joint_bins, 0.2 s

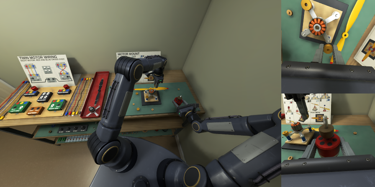R joints 19 42 11 130 -42 -53 -18, 504 -100 132, 78 57 -26, 59 -81 0, 57. L joints -22 54 -14 63 -9 68 143, 596 93 141, 0 0 -100, 80 59 0, 23. Torso joints 569. Base. Head 20 52. Camera 45 25 716, 58 21 -79, 35 -94 0

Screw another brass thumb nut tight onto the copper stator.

128 128 128 128 128 128 128 110 128 129 128 129 128 126 128 1 128 128 128 128 128 128
